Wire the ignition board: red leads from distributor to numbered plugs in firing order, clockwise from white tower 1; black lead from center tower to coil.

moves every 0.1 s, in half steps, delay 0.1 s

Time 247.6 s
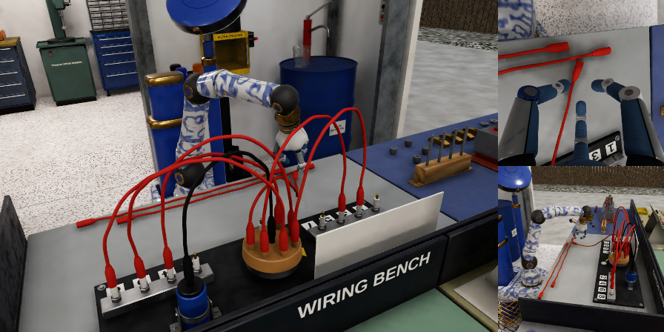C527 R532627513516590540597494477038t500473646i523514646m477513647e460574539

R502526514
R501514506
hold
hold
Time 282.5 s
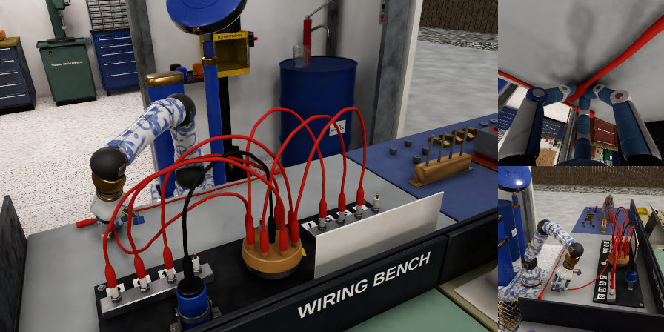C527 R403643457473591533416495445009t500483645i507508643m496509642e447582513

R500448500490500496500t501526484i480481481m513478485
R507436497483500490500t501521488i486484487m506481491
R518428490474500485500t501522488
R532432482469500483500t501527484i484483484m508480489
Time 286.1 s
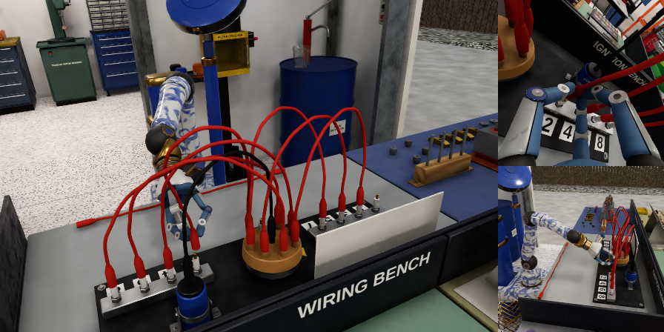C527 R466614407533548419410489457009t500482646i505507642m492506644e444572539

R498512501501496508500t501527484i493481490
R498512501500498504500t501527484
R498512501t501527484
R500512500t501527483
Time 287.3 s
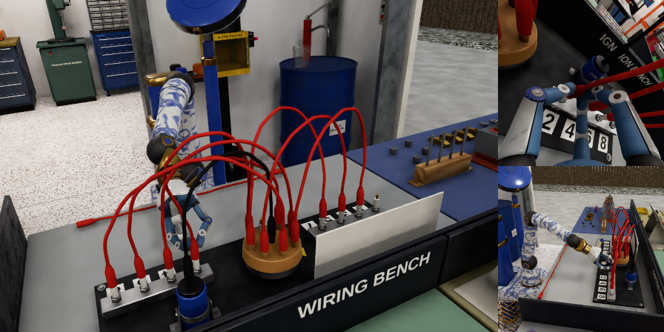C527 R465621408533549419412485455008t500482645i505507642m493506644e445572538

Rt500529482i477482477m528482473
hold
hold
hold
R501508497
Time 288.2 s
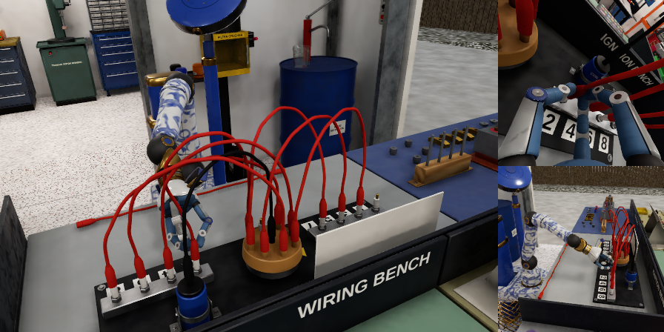C527 R466621408533550420412486455008t500483645i505509642m494508644e445572538

hold
hold
R500496500t500515493i488490491m515489489
R501496502t500501500i499500500m501500500
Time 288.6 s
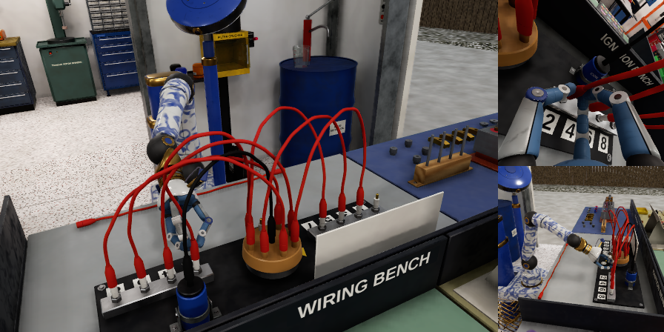C527 R466621408533550420412485455008t500483645i504509642m494507644e445572538

R503496501t500499500i501500500m499500500
R503496503t500499500i501500500m499501500
R501492506t500498499i502500499m499501499
R495486515t500498499i503500499m499501499
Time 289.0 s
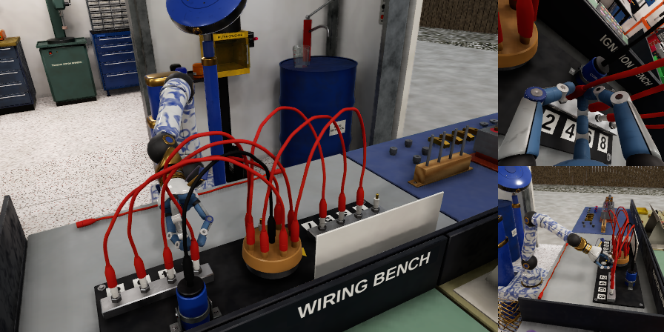C527 R466620408533550420412485455013t500481645i506511643m491509645e445572538

R490478524t500493501i512503502m489505501
R485472532503498501500i514503504m488505502
R478468540504492509500i512503504m489503502
R471468545508486518500i507501502
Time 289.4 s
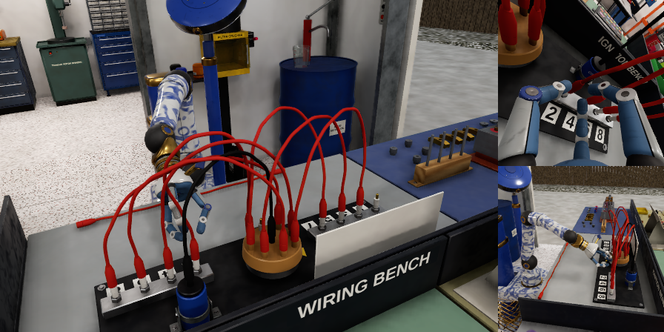C527 R464615414533551421413485454030t500475646i517512645m482513646e443571543

R459476548512482528500i504501501
R452486546513480531500t500499500m498501500
R448492546513478531500
R449498543513478529500
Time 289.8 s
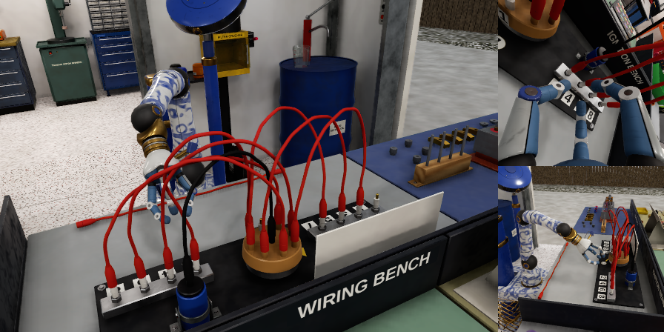C527 R455611424532563429424473441037t500473646i522514646m477513646e439571549

R446504542513478531500
R446504541513478531500
R446506541513478531500
R446506541513478531500
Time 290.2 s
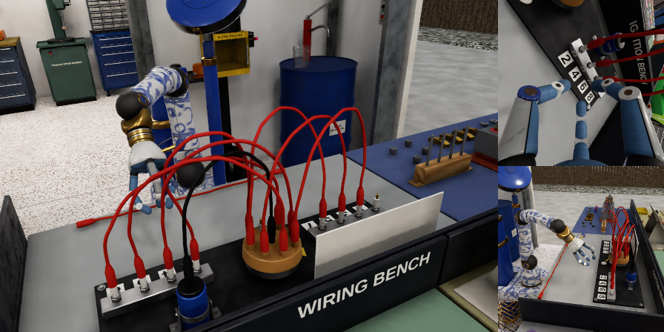C527 R444611433528575440441463428037t500473646i522514646m477514646e438571551

R446506541513478531500
R447506540515478531500i501500500
R447508540515478531500
R447506540513478531500
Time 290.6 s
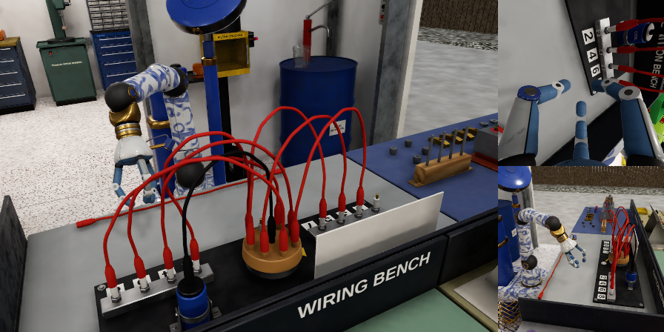C527 R432613442519585451463460416038t500473646i523514646m477514646e437571552

R447506540513478531500
R447506540513478531500
R447506540513478531500
R448506542513478531500
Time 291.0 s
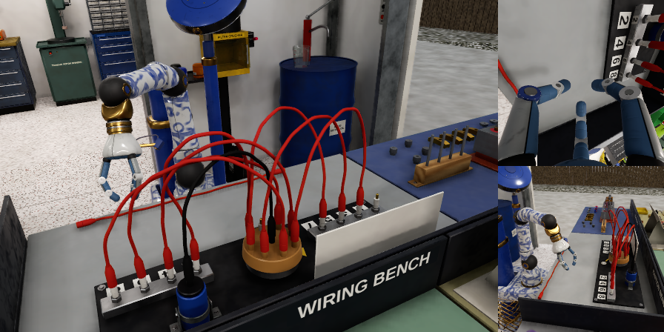C527 R421615451506592461486462409038t500473646i523514646m477514646e437571553

R448508542513478531500
R448508542513478531500
R447508540513478531500
R447510538511480532500
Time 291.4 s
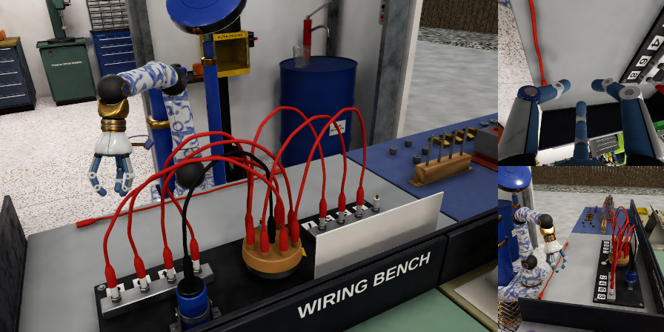C527 R409616461491595469509470405038t500473646i523514646m477514646e436571557

R448518535513480531500
R451524532513478529500
R454536520513478531500
R459544511511480530500
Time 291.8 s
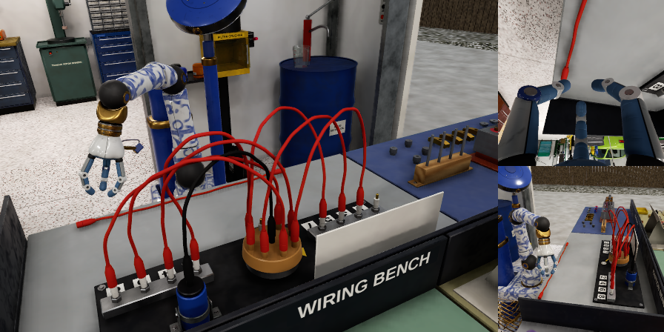C527 R398621468475593474530482406038t500473646i523514646m477514646e435571561

R469550498508484525500
R475548493508488518500
R483540492505494511500
R487528495502498504500
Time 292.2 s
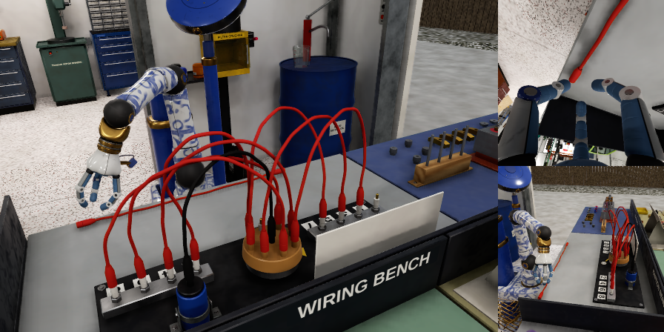C527 R391631468462590477542495409038t500473646i523514646m477514646e435571561

R493516499
hold
hold
hold
R494510496
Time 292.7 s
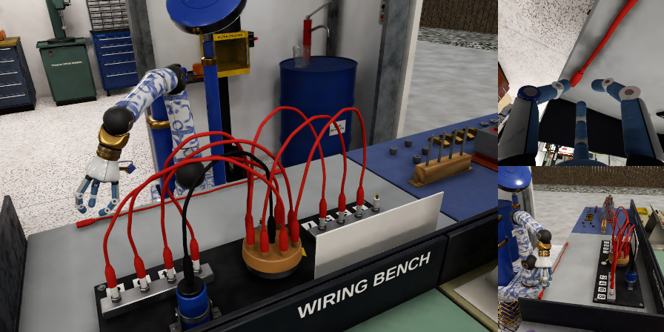C527 R390634467462590477542495410038t500473646i523514646m477514646e435571560

R486522493
R482532493500498500500
R484534494
R489530494
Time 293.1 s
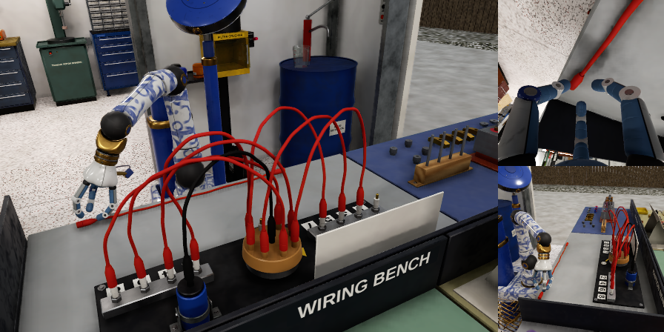C527 R387638466462590477543495410038t500473646i523514646m477514646e436571558

R494522496
R496510500
Ri502500501
Ri503500502
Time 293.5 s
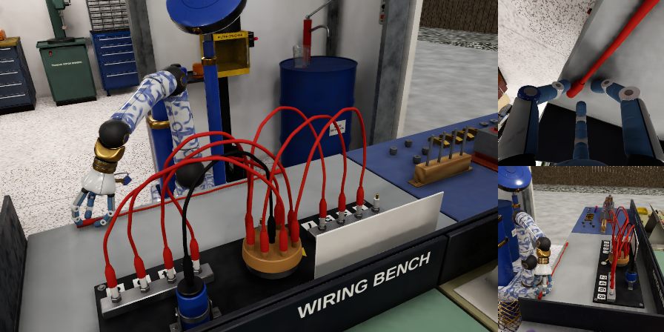C527 R386642465462590477543495410037t500473646i521514645m477514646e436571555

Ri504500502
Rt500502500i502499502m501499500
R500506500t500504500i499498501m503498500
R500510500
R497510499t500504500i499498501m503498500
R497510499t500504500i500498502m503498500
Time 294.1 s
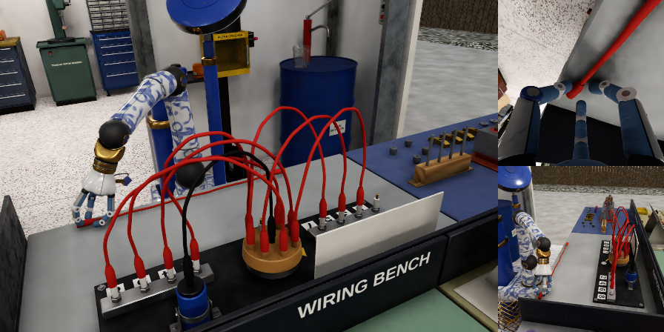C527 R386643465462590476543494410030t500476646i517512645m479512646e436571555

R498512501t500504500m503498500
R498512501t500504501i502499503m503498501
Rt500504501i502498503m504498501
R499512498500500500500t500504500i501498502m504497500
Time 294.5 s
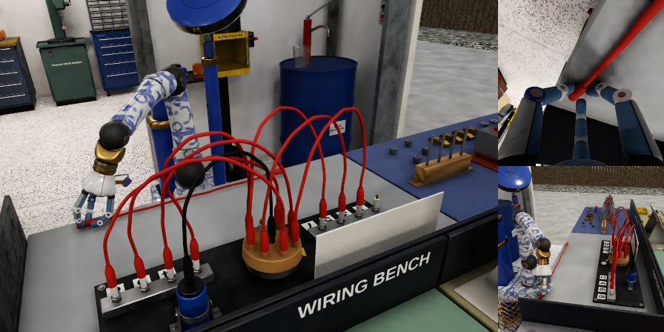C527 R385643466462589476543495410021t500481646i512510644m482510647e436571555

Rt500501500i504499502m501499499
Rt500512494i491491494m515491491
Rt500523487i478484483m527484480
Rt500530480i470479472m533480471
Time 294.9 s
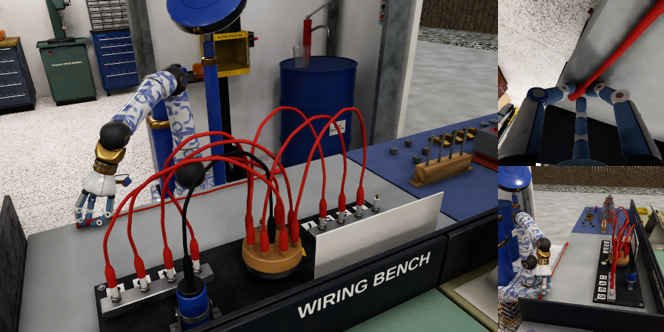C527 R385643466461589477543495410015t500482646i510509645m487509646e436571555

Rt500529482i473479474m525480477
Rm520479480
Rt500528483
Rm519478480
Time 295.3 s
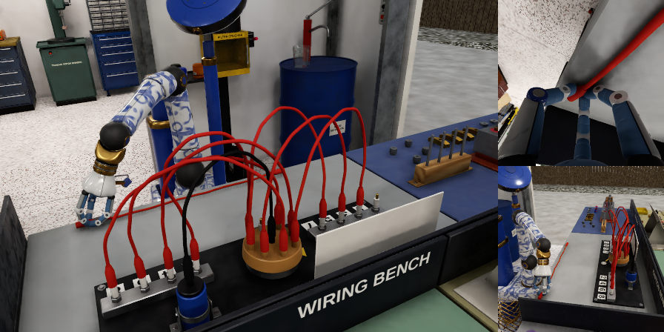C527 R385644466461589477543495410009t500484645i506509643m495509642e436571555

R501508497
R501496497i475478474m519477480
R501482497
R499462498498502496500t501527484i478479478m516478484
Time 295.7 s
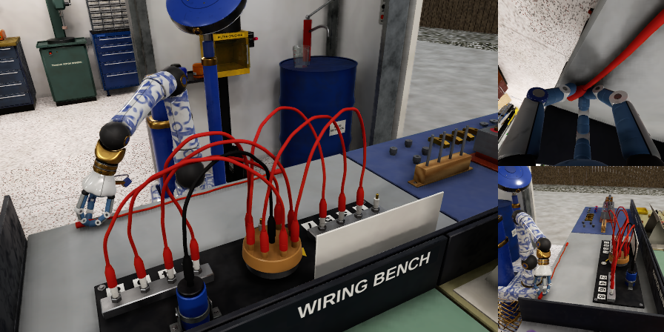C527 R385643465462589477543495410009t500484645i506508643m495509642e436571555

R502446499496506491500t501522488i484482485m509481490
R511434495495510483500t501522488i485482486m508482491
R525430492494514476500t501525485i483482484m509481489
R548436484493518473500t501528482i480480480m512479486
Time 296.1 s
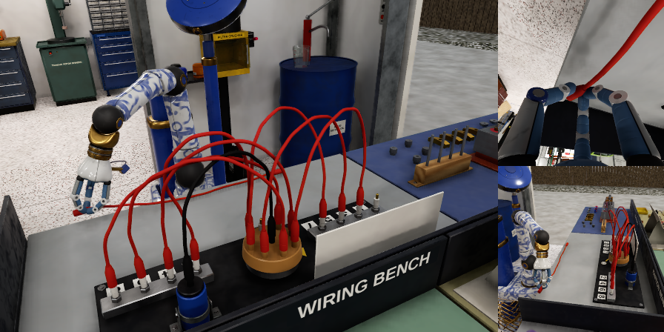C527 R387631465468592476538489408009t500483646i506508643m494508643e436571556

R569446477493520468500t501531479i478479476m515478483
R582456474492520466500t501532478i477478475m516477482
R586466472493520468500t501530480
R586470472491520469500t501530480
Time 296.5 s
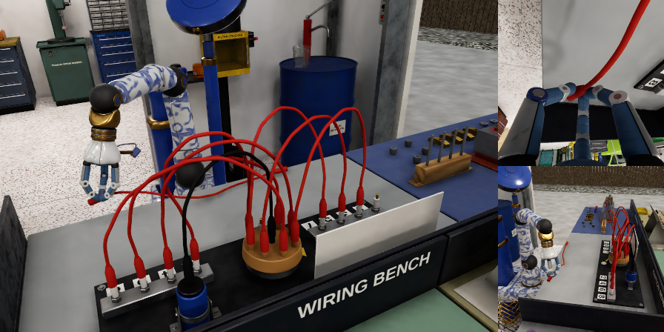C527 R402620460486595474520477405008t500483646i506508643m494508643e436571553

R588472471490520467500t501530481m515476483
R588470471492520466500t501530480
R588470471492518466500
R588472471490518467500t501530480m514476484
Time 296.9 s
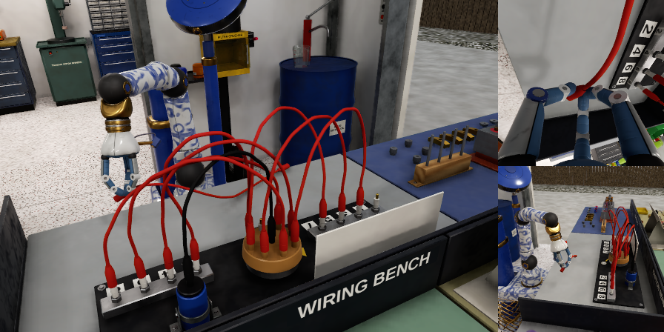C527 R421614454503595470500470405008t500483646i506508643m494508643e438571551

R589472473490520467500
R588472471492520466500t501530480i478477476m513475484
R588470471492520466500t501531480m512475485
R588472471490520465500t501531480
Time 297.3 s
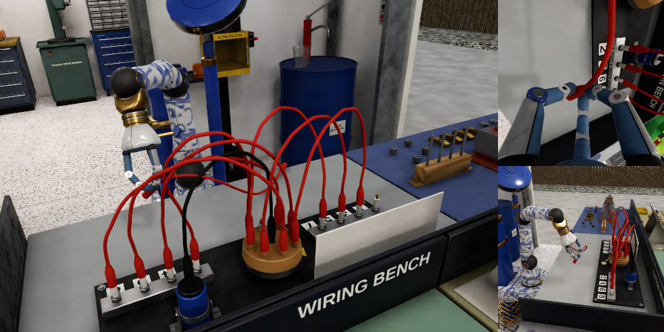C527 R440608448520590462479466408008t500483646i506508643m494508643e439571550

R589472473490520465500t501531479m511475485
R589472473490520467500t501531479
R589474475490520467500t501531479
R590478477490520467500t501531479i479477477m510475486
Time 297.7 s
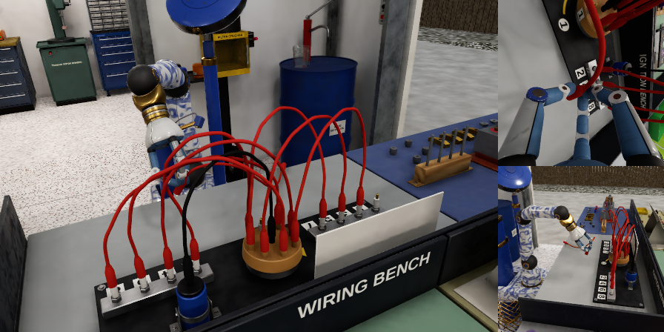C527 R459601441533581453458468415008t500483646i505508643m494507643e439571550

R593482478490520467500t501531479
R594488482490520467500t502531479m509475487
R596494485490520467500t502532479i480477477
R591502485490518467500t502532479m508475487
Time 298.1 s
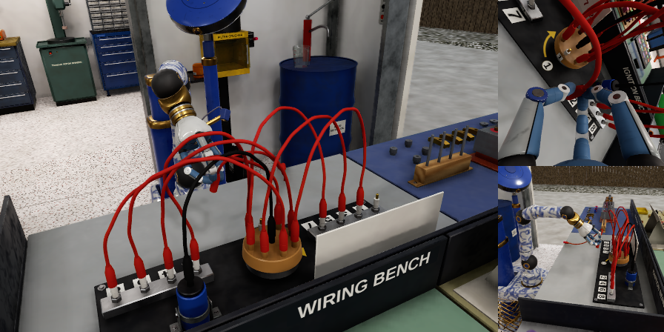C527 R480598437543569442439475425008t500482646i505507643m493507643e440571551

R586512483491518469500t502532478
R569522477493516473500t502532478
R554528473492514477500t502532478i481477478
R538532471493510483500t502532478i482477478
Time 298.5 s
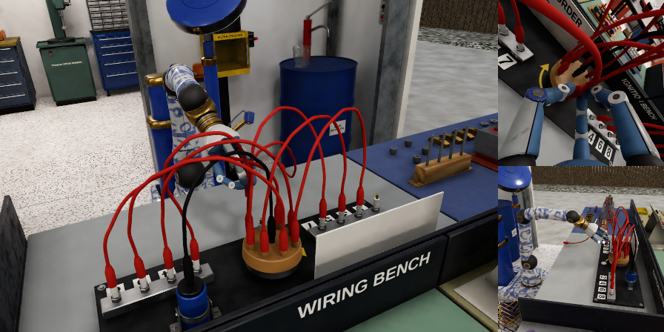C527 R496600432549557433426486434008t500482646i504507642m492506644e441571552

R524530475495508487500t502533478m509476487
R515526479t502533478
R511520485t501528483i488478484m504481493
R505508491t501525486i492480488m501484495
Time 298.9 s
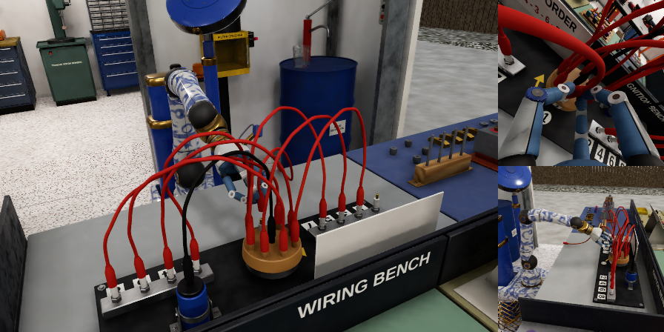C527 R501606427549551430422490438008t500482646i504507642m492506644e443571548

Rt501525486
Rt501527484
Rt501529482
R500500500t501529482
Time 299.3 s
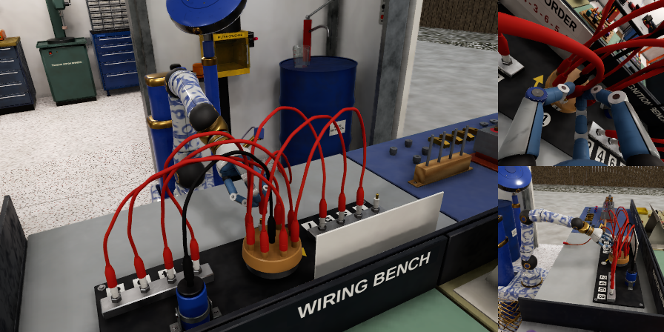C527 R502607426549551429422490438009t500481646i504507642m491506644e444571547

Rt501528483
Rt501528483
Rt501528483
R500504500501498502500t501528483
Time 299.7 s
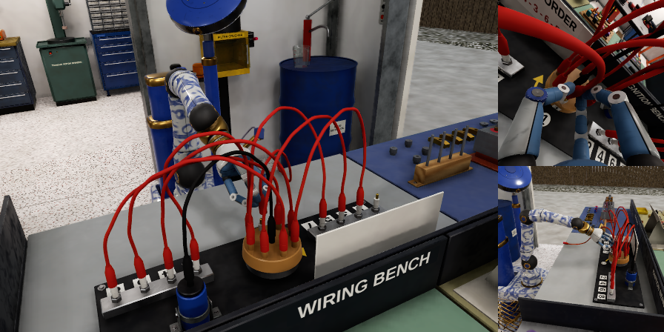C527 R502607426549551429422490438009t500482646i504507642m491506644e444571547

R497508499501496508500t501528483
R497510497501494513500t501528482
R497512497501494513500t501528482
R497512499499496509500t501528482
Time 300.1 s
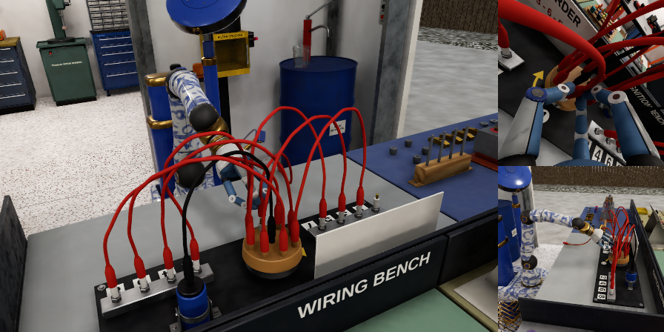C527 R501609426548554431425485436009t500482646i504507642m491506644e444571546

R498510501t501527483
R500512500t501527483
R500514500t501528483i492480489
R500514500t501528483m503484494
